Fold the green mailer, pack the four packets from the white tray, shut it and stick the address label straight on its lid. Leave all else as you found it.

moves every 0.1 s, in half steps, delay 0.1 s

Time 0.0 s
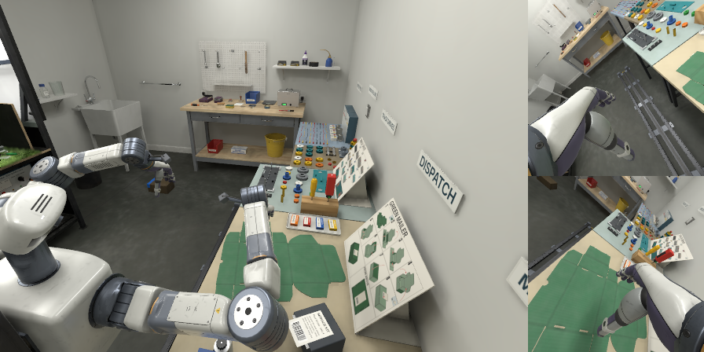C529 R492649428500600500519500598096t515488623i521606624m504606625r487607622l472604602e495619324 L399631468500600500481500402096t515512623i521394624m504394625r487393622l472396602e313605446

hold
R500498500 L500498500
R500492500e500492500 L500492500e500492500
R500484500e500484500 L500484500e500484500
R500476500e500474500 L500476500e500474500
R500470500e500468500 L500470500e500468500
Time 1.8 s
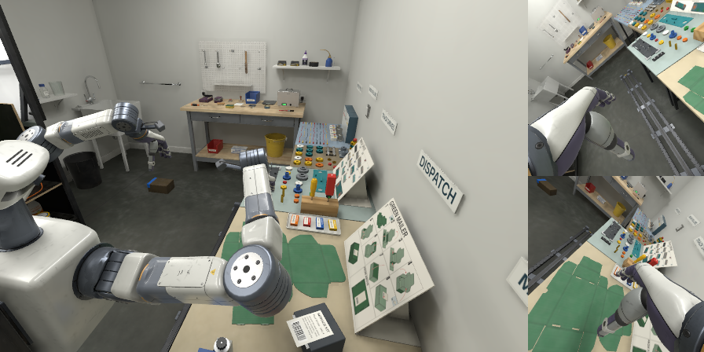C529 R493620428500600500519500598096t515488623i521606624m504606625r487607622l472604602e495592324 L399602468500600500481500402096t515512623i521394624m504394625r487393622l472396602e314578445

R500456500e500454500 L500456500e500456500
R500456500e500456500 L500456500e500456500
R500458500e500456500 L500458500e500458500
R500458500e500458500 L500458500e500456500
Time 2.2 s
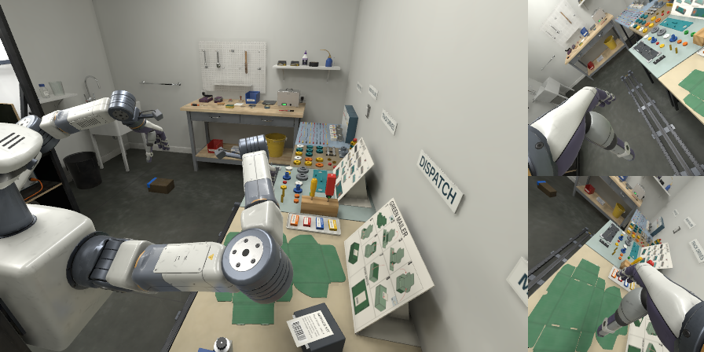C529 R493611428500600500519500598096t515488623i521606624m504606625r487607622l472604602e495583324 L399593468500600500481500402096t515512623i521394624m504394625r487393622l472396602e314569445

R500458500e500456500 L500458500e500456500
R500454500e500456500 L500454500e500454500
R500454500e500454500 L500454500e500456500
R500456500e500456500 L500456500e500456500
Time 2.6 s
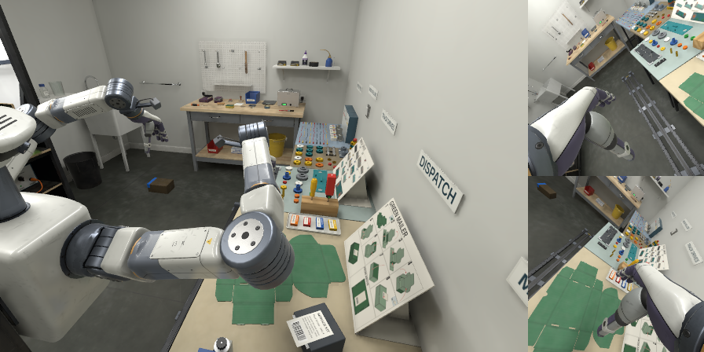C529 R493602428500600500519500598096t515488623i521606624m504606625r487607622l472604602e495574324 L399584468500600500481500402096t515512623i521394624m504394625r487393622l472396602e314561445

R500458500e500458500 L500458500e500458500
R500458500e500458500 L500458500e500458500
R500456500e500458500 L500456500e500456500
R500458500e500456500 L500456500e500456500
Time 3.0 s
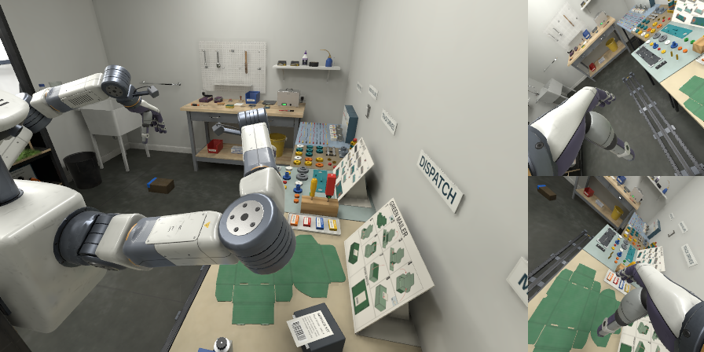C529 R493594428500600500519500598096t515488623i521606624m504606625r487607622l472604602e495566324 L399576468500600500481500402096t515512623i521394624m504394625r487393622l472396602e314552445

R500456500e500456500 L500456500e500456500
R500456500e500456500 L500456500e500456500
R500456500e500456500 L500456500e500456500
R500458500e500456500 L500458500e500456500
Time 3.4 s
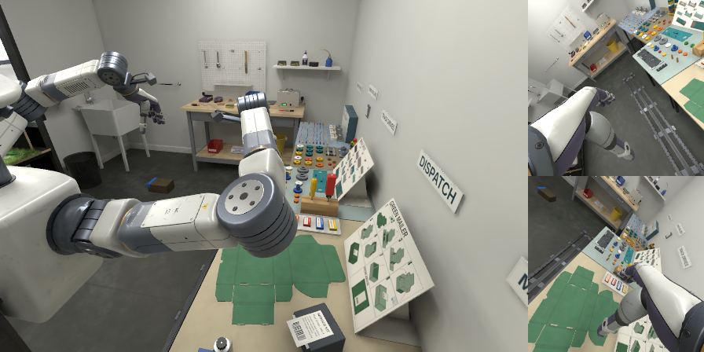C529 R493585428500600500519500598096t515488623i521606624m504606625r487607622l472604602e495557324 L399567468500600500481500402096t515512623i521394624m504394625r487393622l472396602e314543445

R500456500e500456500 L500456500e500456500
R500456500e500456500 L500456500e500456500
R500456500e500456500 L500456500e500456500
R500458500e500456500 L500458500e500458500
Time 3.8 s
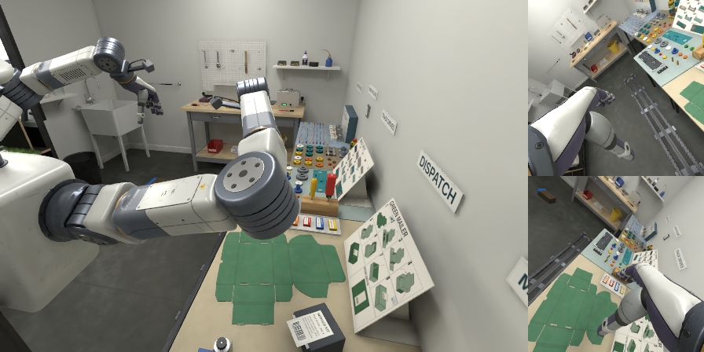C529 R493576428500600500519500598096t515488623i521606624m504606625r487607622l472604602e495549324 L399558468500600500481500402096t515512623i521394624m504394625r487393622l472396602e314535445

R500458500e500458500 L500458500e499458502
R500460500e500458500 L500460500e499458502
R500466500e501458498 L500466500e498460503
R499472502e501464498 L500474500e498466503
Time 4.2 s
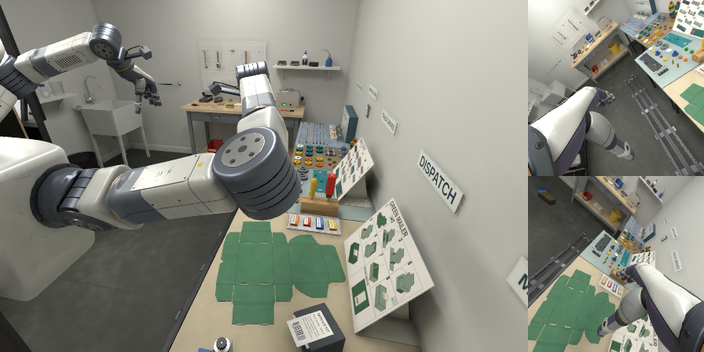C529 R493568428500600500519500598096t515488623i521606624m504606625r487607622l472604602e495540324 L399550468500600500481500402096t515512623i521394624m504394625r487393622l472396602e314526445

R499480502e500476500 L500480500e499476502
R500490500
hold
hold
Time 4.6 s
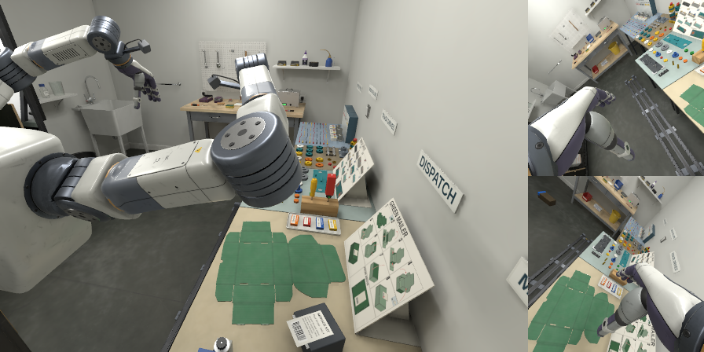C529 R492565428500600500519500598096t515488623i521606624m504606625r487607622l472604602e495535324 L399547468500600500481500402096t515512623i521394624m504394625r487393622l472396602e313521446

hold
R500498500
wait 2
B501500497
B504500490
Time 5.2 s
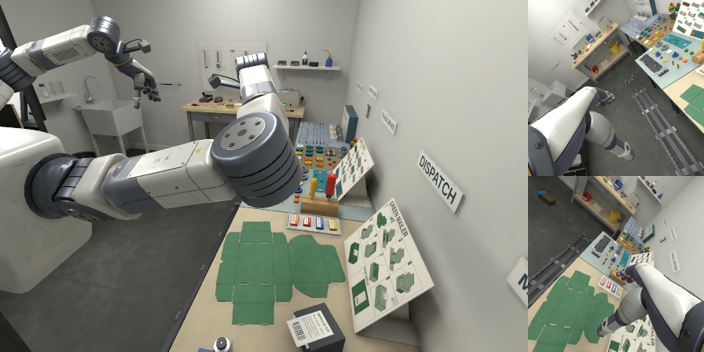C529 R492565428500600500519500598096t515488623i521606624m504606625r487607622l472604602e495535324 L399547468500600500481500402096t515512623i521394624m504394625r487393622l472396602e313521446

B508500483
B511500476
L502500504 B514500470
B517501462
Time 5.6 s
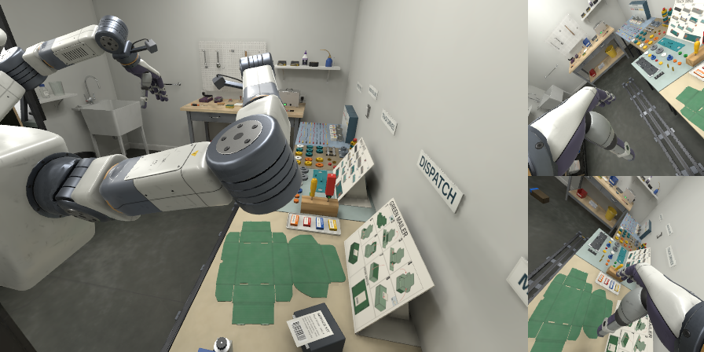C529 R498565424500600500525500597096t515488623i521606624m504606625r487607622l472604602e495535320 L406547469500600500476500403096t515512623i521394624m504394625r487393622l472396602e319521450

B520502456
B524502450
B527503445
B531505439
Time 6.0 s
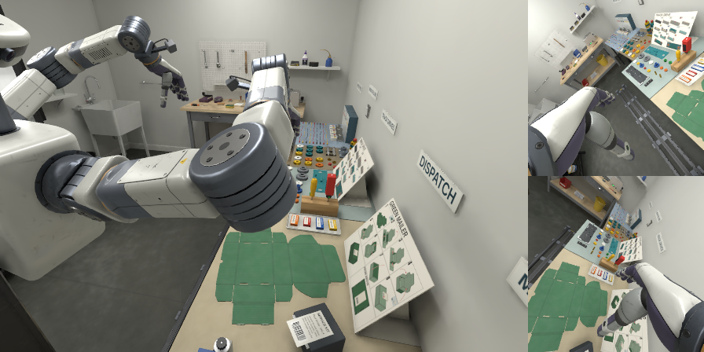C529 R508565413500600500538500593096t515488623i521606624m504606625r487607622l472604602e492535312 L424547471500600500463500407096t515512623i521394624m504394625r487393622l472396602e334521463

B534507434
B536510431
B538513427
B541515424
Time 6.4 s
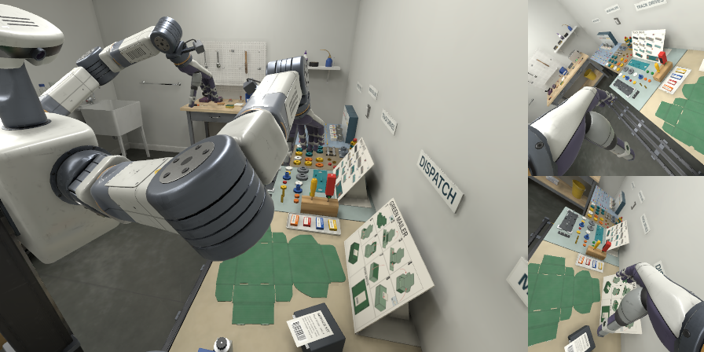C529 R520565399500600500555500583096t515488623i521606624m504606625r487607622l472604602e484535302 L449547472500600500445500416096t515512623i521394624m504394625r487393622l472396602e358521481

B543518420
B543522418
B543526415
B542529415
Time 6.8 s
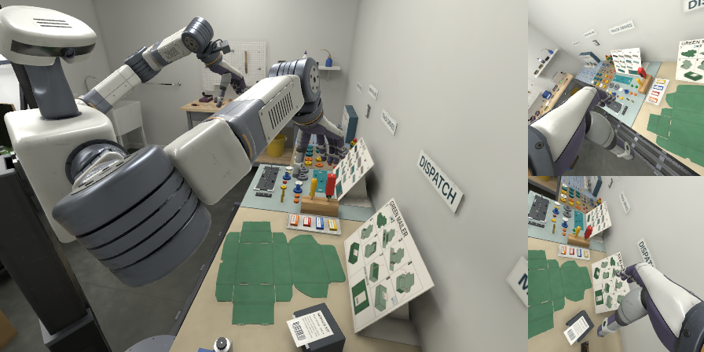C529 R526565381500600500574500568096t515488623i521606624m504606625r487607622l472604602e469535295 L475547469500600500427500432096t515512623i521394624m504394625r487393622l472396602e388521499

B541532415
B539535413
B536536415
B533537416
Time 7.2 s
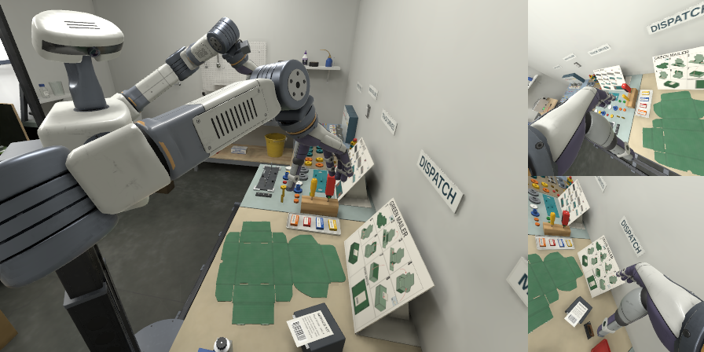C529 R523565363500600500588500547096t515488623i521606624m504606625r487607622l472604602e447535295 L495547462500600500412500453096t515512623i521394624m504394625r487393622l472396602e420521512

B530539417
B526539420
B523539422
B519537426
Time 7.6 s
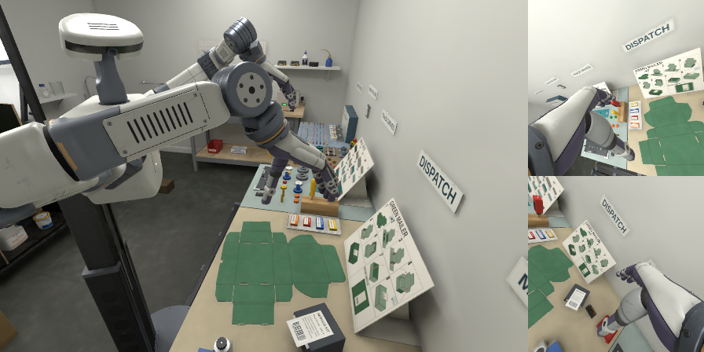C529 R511565349500600500597500524096t515488623i521606624m504606625r487607622l472604602e421535301 L508547451500600500403500476096t515512623i521394624m504394625r487393622l472396602e448521519

B515536429
B512533434
B510530439
B507527444
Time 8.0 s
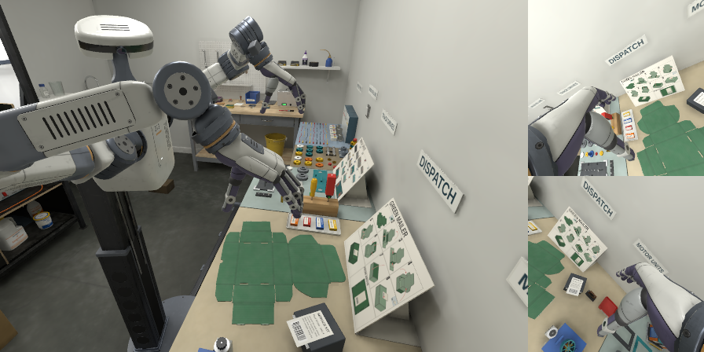C529 R494565340500600500600500504096t515488623i521606624m504606625r487607622l472604602e396535312 L512547441500600500400500496096t515512623i521394624m504394625r487393622l472396602e468521518

B505525449
B504521455
B503518462
B501514469
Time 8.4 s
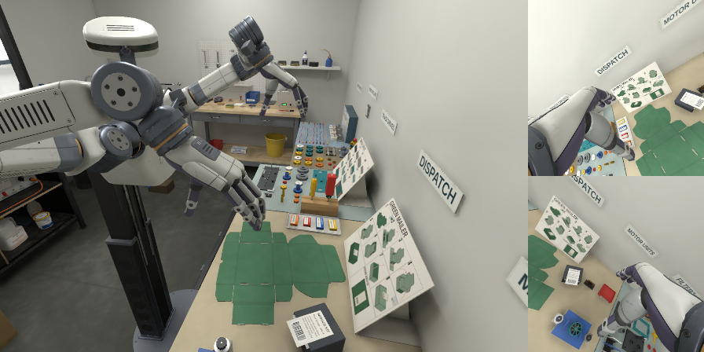C529 R479565335500600500599500489096t515488623i521606624m504606625r487607622l472604602e377535322 L511547432500600500401500511096t515512623i521394624m504394625r487393622l472396602e480521515

B501511476
B501508482
B500505489
hold
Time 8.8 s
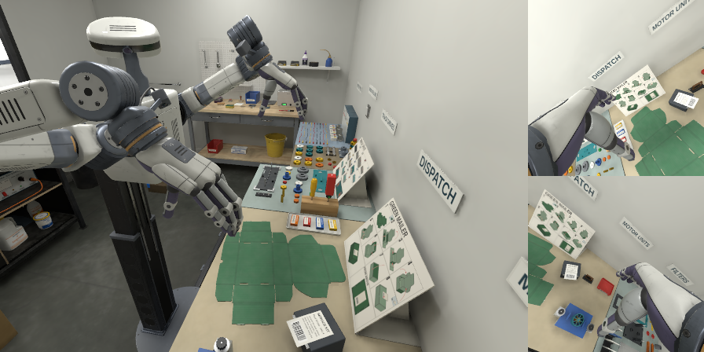C529 R471565333500600500598500483096t515488623i521606624m504606625r487607622l472604602e368535328 L510547427500600500401500517096t515512623i521394624m504394625r487393622l472396602e485521512

hold
hold
hold
hold
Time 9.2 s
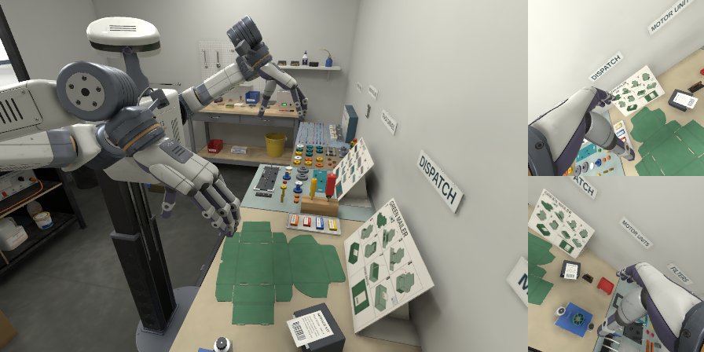C529 R471565333500600500598500482096t515488623i521606624m504606625r487607622l472604602e367535328 L510547427500600500402500517096t515512623i521394624m504394625r487393622l472396602e486521512

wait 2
Li499500500m500508500r500502501
Li497500500m500530494r500525500l501510505
Li495500500m501553474r501555484l504540505
Li495500500m502551453r502559458l507562483
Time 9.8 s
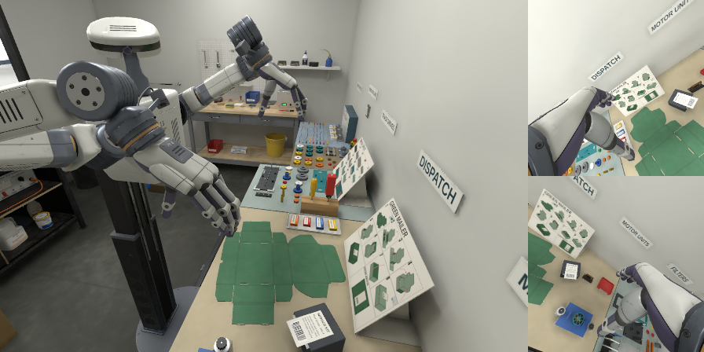C529 R471565333500600500598500482096t515488623i521606624m504606625r487607622l472604602e367535328 L510547427500600500402500517096t515512623i520394624m504405625r487400623l472398603e486521512

Lm502530457r502538446l506552457
Lr501513462l503524456
Lr501502484l500502475
Lr501500496l500499491
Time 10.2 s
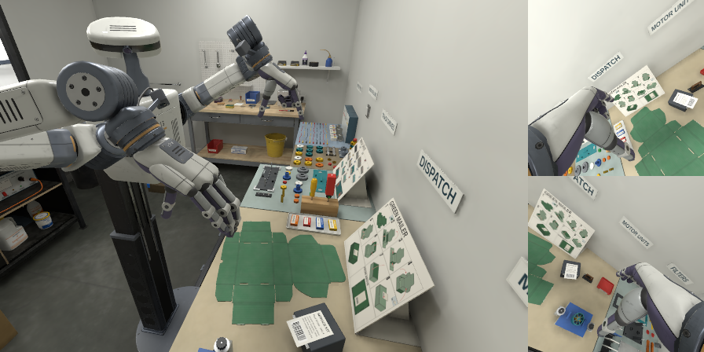C529 R471565333500600500598500482096t515488623i521606624m504606625r487607622l472604602e367535328 L510547427500600500402500517072t515512623i515395624m506456576r490460570l479462570e486521512

Lm500500499l501500496
Lr500500499l501500498
Ri499500500m500496500 Ll500500499
Ri497500500m500476497r500484501l500495502
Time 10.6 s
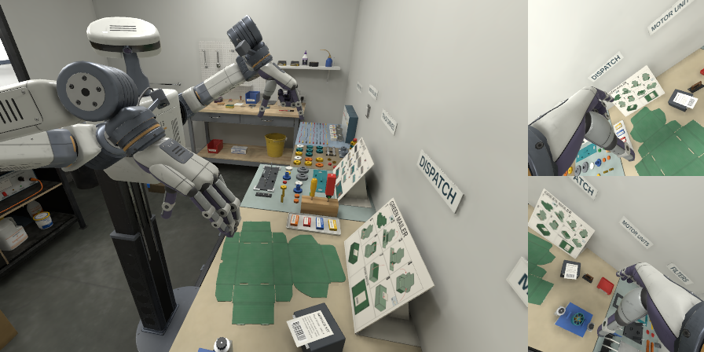C529 R471565333500600500598500482096t515488623i521606624m504606625r487607622l472604602e367535328 L510547427500600500402500517072t515512623i515395624m506456574r490460566l479461560e486521512

Ri496500500m501449480r500456492l502471507
Ri495500500m502445456r502438465l506442491
Rm502466457r503452448l507442463
Rm501488473r502478457l505467455
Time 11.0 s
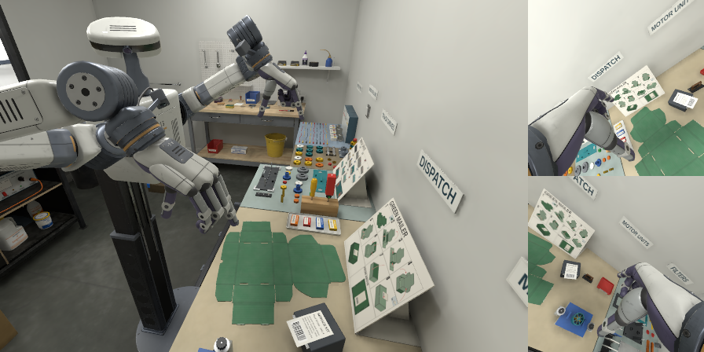C529 R471565333500600500598500482074t515488623i516605624m505549594r488550601l475558603e367535328 L510547427500600500402500517072t515512623i515395624m506456574r490460566l478461560e486521512

Rr501497480l501493467
Rm500499495r500500495l500500489
Rr500500498l501500498
Rr500501497l500500498
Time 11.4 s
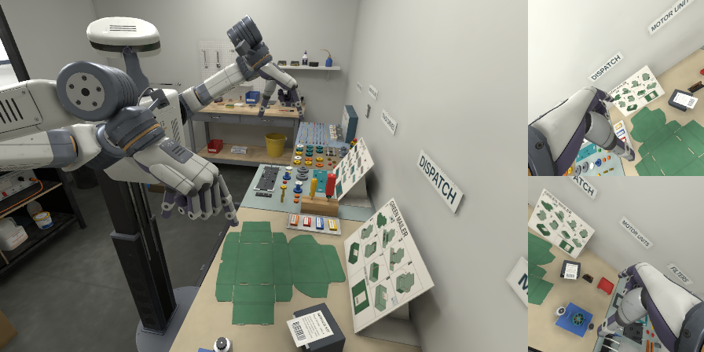C529 R471565333500600500598500482072t515488623i515605624m506544576r490540569l479539562e367535328 L510547427500600500402500517072t515512623i515395624m506456574r490460566l478461560e486521512

R502500501r500501497l500500498
R505504506507502498500r500500498
R509508514517504498500r500500499l500500499
R515512526528508496500e505512494
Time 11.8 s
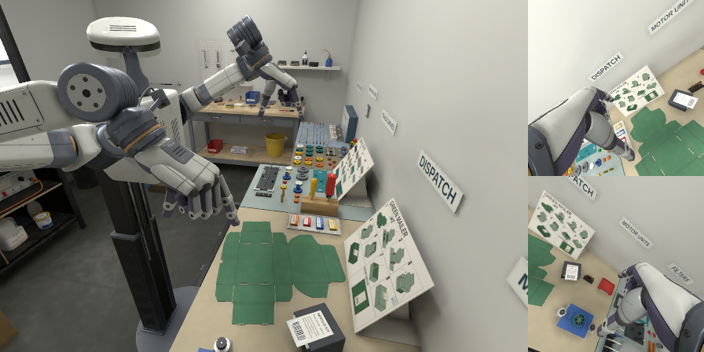C529 R471565334501600503598500482072t515488623i515605624m506544575r490540566l479539560e367535328 L510547427500600500402500517072t515512623i515395624m506456574r490460566l478461560e486521512

R521516536538512493500e508516493
R528518546550516493500e510522490
R534516555562520494500e511532486
R538512559572526494500e516536485
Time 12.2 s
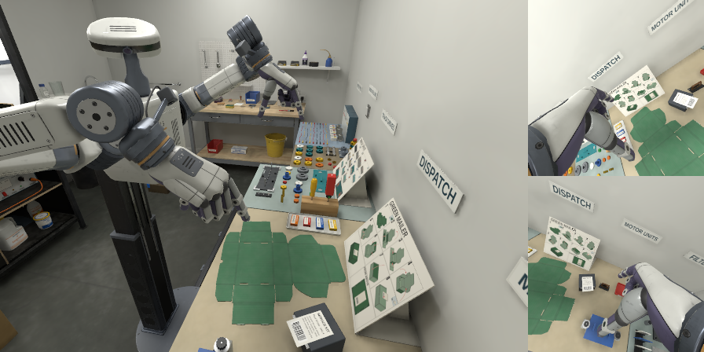C529 R476568342506595530596503473072t515488623i515605624m506544575r490540566l478539560e368539327 L510547427500600500402500517072t515512623i515395624m506456574r490460566l478461560e486521512

R542506564582530497500e519540484
R545500566593532503500e522544484
R550494563602534507500
R555488556612536514500
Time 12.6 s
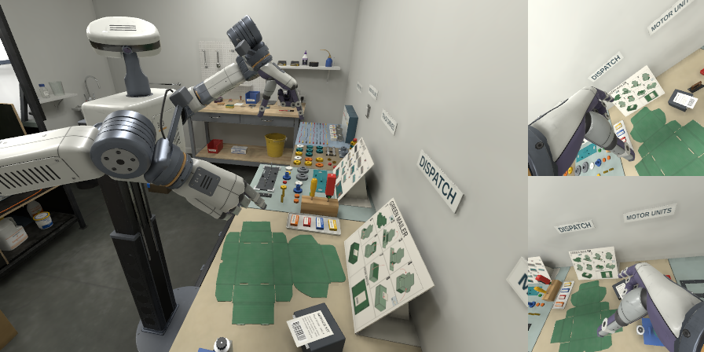C529 R485568357517563575589522461072t515488623i515605624m506544575r490540566l478539560e372546323 L510547427500600500402500517072t515512623i515395624m506456574r490460566l478461560e486521512

R558482546620538523500
R562482534626538532500
R566488519630538540500
R571500506635538547500
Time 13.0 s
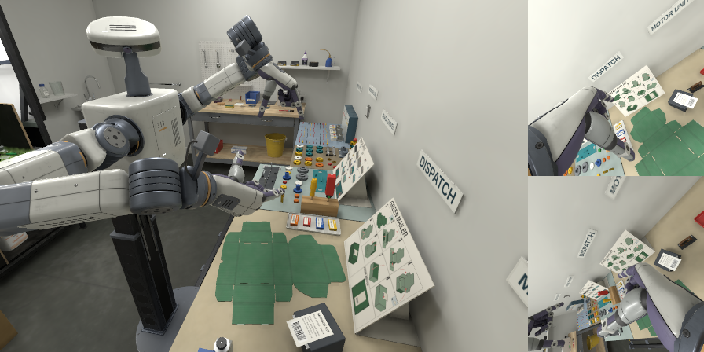C529 R497562366536494593572565477072t515488623i515605624m506544575r490540566l478539560e378557321 L510547427500600500402500517072t515512623i515395624m506456574r490460566l478461560e486521512

R574516495641536556500e542564494
R574536488643532563500
R574554488641526569500
R570580493640524573500
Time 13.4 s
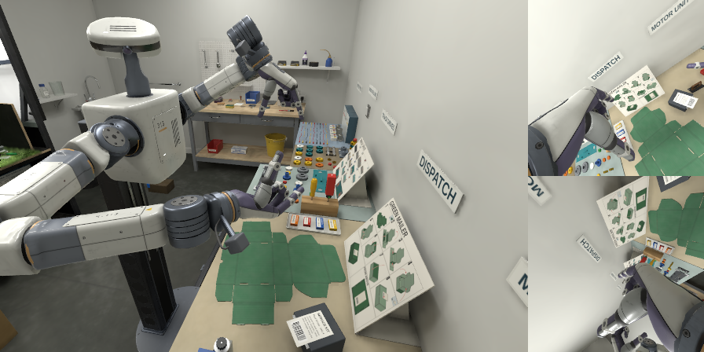C529 R513564364568443547541582539072t515488623i515605624m506544575r490540566l478539560e387570320 L510547427500600500402500517072t515512623i515395624m506456574r490460566l478461560e486521512

R565602504638522576500
R555620516635520579500
R546632532631518581500
R535638546624518581500
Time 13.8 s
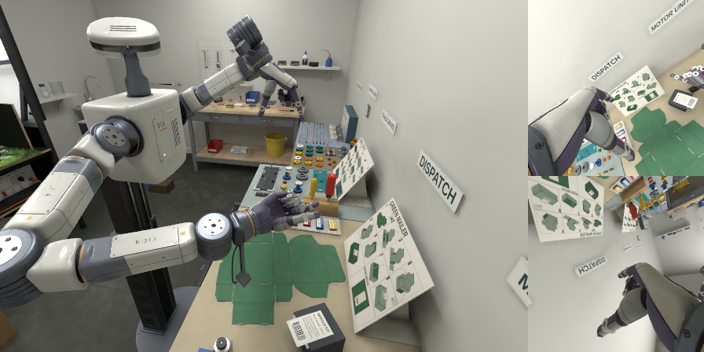C529 R526585363596473490519531593072t515488623i515605624m506544575r490540566l478539560e396582322 L510547427500600500402500517072t515512623i515395624m506456574r490460566l478461560e486521512

R526644555617520581500
R523650552607528581500
R523654542594536581500
R520652537579540577500e555554536
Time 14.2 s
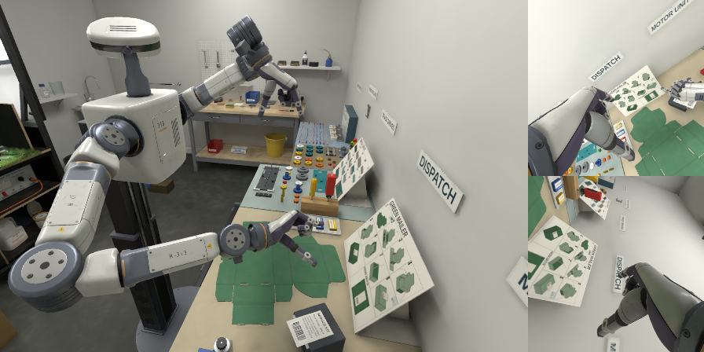C529 R532622373584550479541466585072t515488623i515605624m506544575r490540566l478539560e409596328 L510547427500600500402500517072t515512623i515395624m506456574r490460566l478461560e486521512

R510644537567540573500e552548537
R500630543558538569500e548546539
R490610547549536562500e542540537
R484594548540532553500e538532533
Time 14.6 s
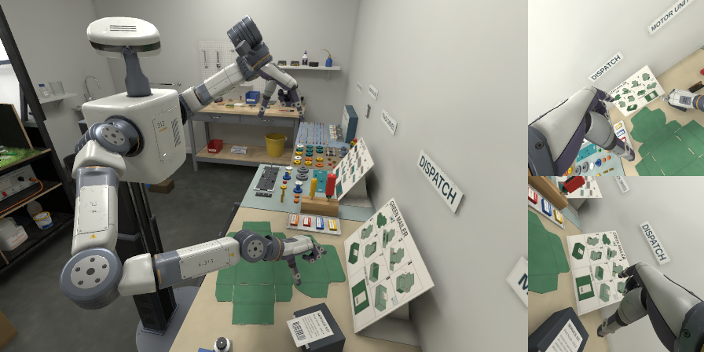C529 R531649382546588492577465554072t515488623i515605624m506544575r490540566l478539560e418605335 L510547427500600500402500517072t515512623i515395624m506456574r490460566l478461560e486521512

R482576544532526544500e531526528
R484560538525522536500e525522526
R486544532518516529500e520516520
R490528523511510518500
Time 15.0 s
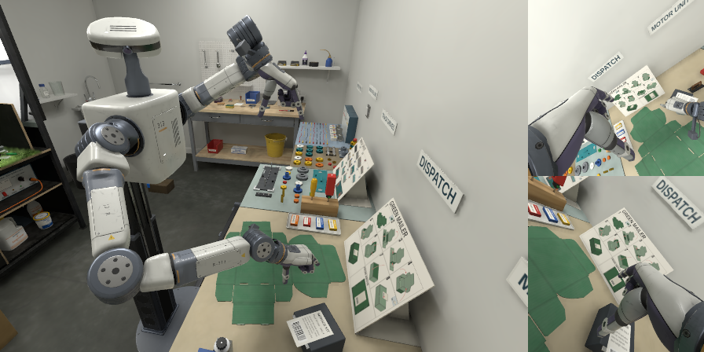C529 R528662390523597503591478536072t515488623i515605624m506544575r490540566l478539560e423609339 L510547427500600500402500517072t515512623i515395624m506456574r490460566l478461560e486521512

R494514511506506509500
hold
hold
hold
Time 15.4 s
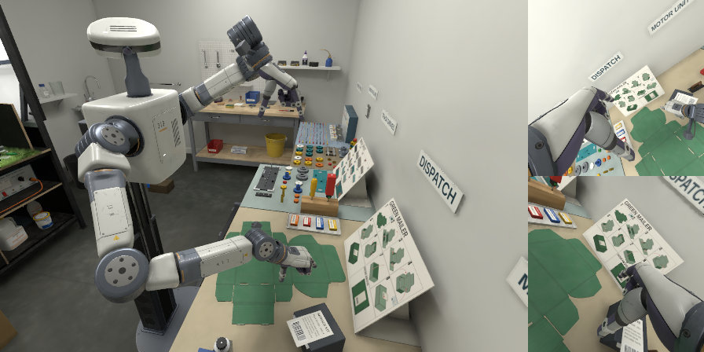C529 R526665392517598506593482532072t515488623i515605624m506544575r490540566l478539560e424610341 L510547427500600500402500517072t515512623i515395624m506456574r490460566l478461560e486521512

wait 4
R500510500 L500510503
R500522500 L501524508500502500500
R500546500 L506546519498504499500
R500562500 L510566527500506497500
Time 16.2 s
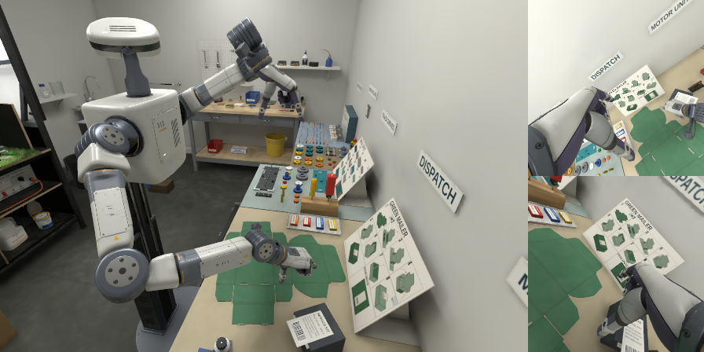C529 R526666392517598506593482532072t515488623i515605624m506544575r490540566l478539560e424611342 L510549428500600500402500518072t515512623i515395624m506456574r490460566l478461560e486522513

R502574501 L511588536500508497500
R502572501 L510600540500508497500e520552557
R500558500499500502500 L510606543498508496500e516554562
R500536500 L510606543498508496500e513558562
